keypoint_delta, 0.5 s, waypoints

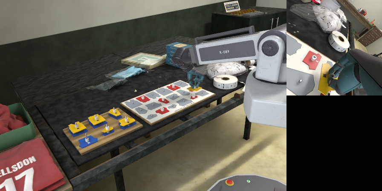R 248 591 1285, -1 100 0, 89 1 46, 6, tips 15 36 122, 24 58 122, 7 57 123, -8 28 67, -17 31 59. Base. Camera 662, -4 44 90, 100 8 0

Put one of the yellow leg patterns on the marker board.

R547515510508501506500500493t501507498i500496499m500496498r500500499l501500501 B500500500
